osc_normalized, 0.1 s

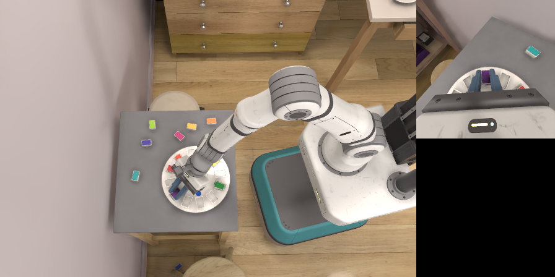R 617 -2 839, 60 30 -74, 44 -90 -1, 19. Base. Camera 570 260 2072, -7 -32 -95, -97 24 0

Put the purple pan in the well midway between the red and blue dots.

[0.000, 0.000, -0.012, 0.000, 0.000, 0.000, 0.75, 0.000, 0.000, 0.000]
